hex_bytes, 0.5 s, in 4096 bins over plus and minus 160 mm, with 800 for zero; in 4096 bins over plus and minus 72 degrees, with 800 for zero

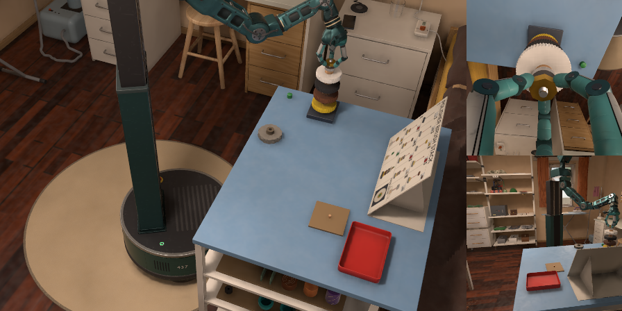R 389 1292 1818, 0 100 0, -73 0 68, 30, tips 0 -24 151, 20 11 151, -20 12 151. Base. Camera 1545, 1 70 71, 100 -1 0

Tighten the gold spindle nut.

8097FA8078007FED71E578008147FC7F37F67F880F7F87FA800800800
